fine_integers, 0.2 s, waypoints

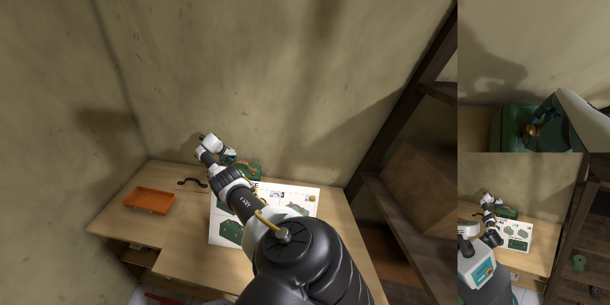R 477 -664 945, 0 0 -100, -16 -99 0, 9, tips 15 30 125, 15 63 126, 6 44 74, -10 40 66, -22 39 59. Base. Head -54 37. Camera 43 -77 1568, 46 -65 -60, -81 -58 0
47701,-66377,94494,31305,-2590,-23,883,1524,2967,12481,1527,6344,12589,614,4356,7398,-950,4048,6572,-2171,3945,5932,0,0,0,-9510,6406

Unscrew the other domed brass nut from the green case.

47585,-66328,94532,31303,-2584,-26,536,1529,3188,12424,1583,5813,12540,608,4365,7419,-952,4060,6572,-2160,3944,5940,-48,17,-2,-9448,6414
